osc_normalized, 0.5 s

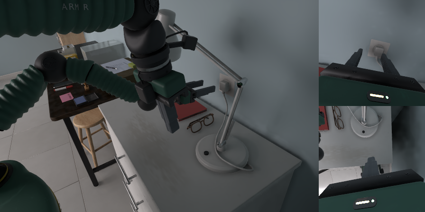R 500 -116 230, 17 0 -99, 0 -100 0, 0. L 828 84 142, 98 -13 -12, -13 -99 0, 61. Base. Camera 289 -412 508, 45 73 -52, 80 -58 -12

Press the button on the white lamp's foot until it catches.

[0.481, 0.104, -0.536, -0.005, -0.196, -0.004, 0.99, -0.159, 0.274, 0.096, 0.000, 0.000, 0.000, -0.11, 0.000, 0.000, 0.000]
